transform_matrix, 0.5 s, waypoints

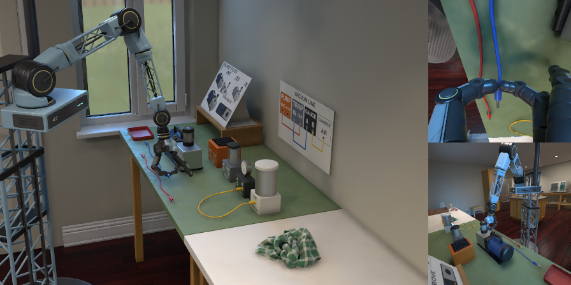R 491 371 40, 15 -15 -98, 84 53 5, 0, tips 0 -15 158, 30 100 174, 0 9 160, -30 99 174. Base. Camera 1468 -2114 1218, -27 89 -36, 96 29 0
matrix: -0.514 0.843 0.155 0.491 0.831 0.535 -0.151 0.371 -0.210 0.051 -0.976 0.040; gripper: 0.000; thumb: 0.000 -0.015 0.158; index: 0.030 0.100 0.174; middle: 0.000 0.009 0.160; ring: -0.030 0.099 0.174
base: 0.000 0.000 0.000

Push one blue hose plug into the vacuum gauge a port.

matrix: -0.526 0.836 0.157 0.514 0.825 0.547 -0.144 0.343 -0.206 0.054 -0.977 0.097; thumb: 0.000 -0.003 0.151; index: 0.030 0.096 0.175; middle: 0.000 -0.010 0.148; ring: -0.030 0.094 0.176
